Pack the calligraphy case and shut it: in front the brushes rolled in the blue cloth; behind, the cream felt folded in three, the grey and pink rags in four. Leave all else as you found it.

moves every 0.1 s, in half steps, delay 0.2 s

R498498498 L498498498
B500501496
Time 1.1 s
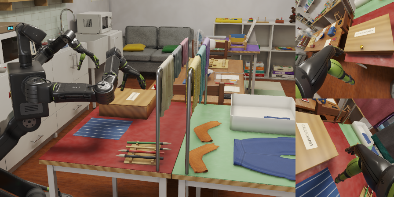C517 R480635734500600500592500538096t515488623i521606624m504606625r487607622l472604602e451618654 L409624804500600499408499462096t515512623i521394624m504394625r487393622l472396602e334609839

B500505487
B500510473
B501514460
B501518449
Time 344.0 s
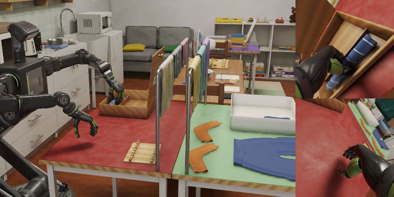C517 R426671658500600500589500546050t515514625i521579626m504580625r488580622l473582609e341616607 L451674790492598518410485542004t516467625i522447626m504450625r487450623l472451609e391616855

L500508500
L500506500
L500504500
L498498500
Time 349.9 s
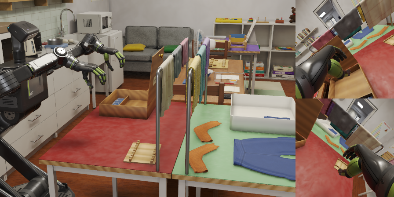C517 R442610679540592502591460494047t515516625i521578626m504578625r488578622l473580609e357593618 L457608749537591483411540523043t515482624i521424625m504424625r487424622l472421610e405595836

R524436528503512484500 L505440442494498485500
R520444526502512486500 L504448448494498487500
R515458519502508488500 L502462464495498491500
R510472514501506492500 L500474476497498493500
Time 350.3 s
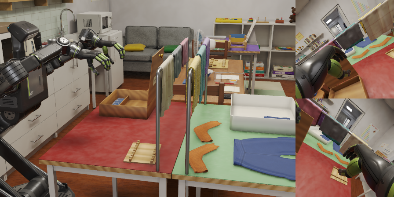C517 R449594686552585499584449483047t515516625i521578626m504578625r488578622l473580609e364586626 L460595734547586479416551519045t515483624i521423625m504423625r487423622l472420610e410588824

R503486507 L500486488
hold
hold
hold
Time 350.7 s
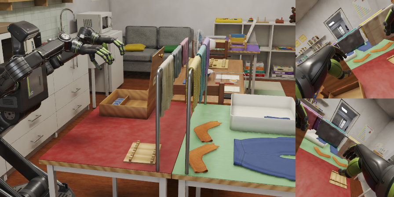C517 R450592687554584498583447481047t515516625i521578626m504578625r488578622l473580609e366584628 L460592732549584479417553518045t515483624i521423625m504423625r487423622l472420610e411586821

R498494500e496492499 L498494502
R498484500e496482499 L498482502e498482502
R498468500e498468500 L498468502e498466502
R498454502e500458500 L498454500e500458500
R498446502e500454502 L498444500e500454498
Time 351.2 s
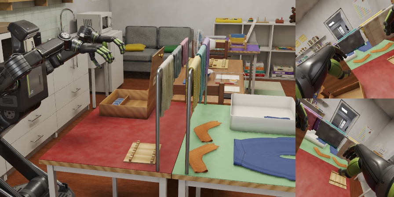C517 R450588687554584498583447481047t515516625i521578626m504578625r488578622l473580609e365580628 L460589732549584479417553518045t515483624i521423625m504423625r487423622l472420610e410582821

R498448500e500456502 L498448500e498456498
R496456499e500462500 L498456502e500460500
R496460501e500462498 L498460502e502462500
R498458500e500460498 L498458502e502460500
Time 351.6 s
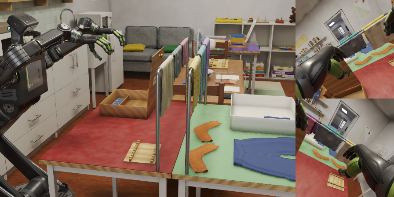C517 R450578687554584498583447481047t515516625i521578626m504578625r488578622l473580609e365571628 L460578732549584479417553518045t515483624i521423625m504423625r487423622l472420610e410572821

R498456500e500458500 L498456500e500458500
R498458502e500460500 L496458499e500460500
R498468502e500464498 L496466499e502464502
R498482502e501478496 L498482502e502478502
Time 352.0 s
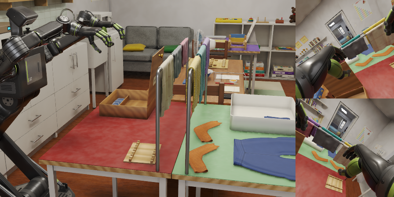C517 R450568687554584498583447481047t515516625i521578626m504578625r488578622l473580609e365561628 L460568732549584479417553518045t515483624i521423625m504423625r487423622l472420610e410563821

R498496500
R498500500
hold
hold
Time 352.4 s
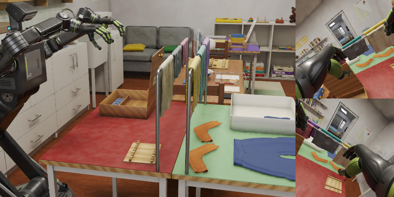C517 R450567687554584498583447481047t515516625i521578626m504578625r488578622l473580609e365559628 L461568732549584479417553518045t515483624i521423625m504423625r487423622l472420610e410561821

hold
B502495500
B506485500
B510473500
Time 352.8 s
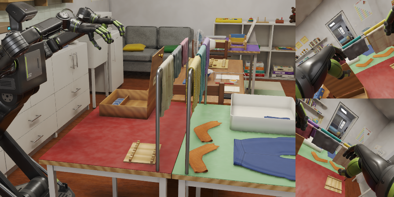C517 R450567687554584498583447481047t515516625i521578626m504578625r488578622l473580609e365559627 L460567732549584478417553518045t515483624i521423625m504423625r487423622l472420610e410561820

B515461501
B519452501
L498498489 B521446501
B522442500
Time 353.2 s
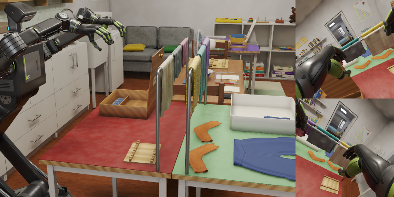C517 R453567667554584498583447481047t515516625i521578626m504578625r488578622l473580609e367559610 L463567712549584479417553518045t515483624i521423625m504423625r487423622l472420610e413560803

B522442500
B520446501
B518452501
B515460500
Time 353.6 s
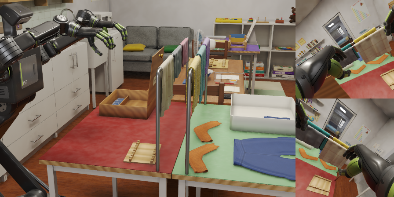C517 R457567641554584499583447481047t515516625i521578626m504578625r488578622l473580609e372559585 L467567686549585479417553518045t515483624i521423625m504423625r487423622l472420610e416561778

B512470500
B507481500
hold
hold
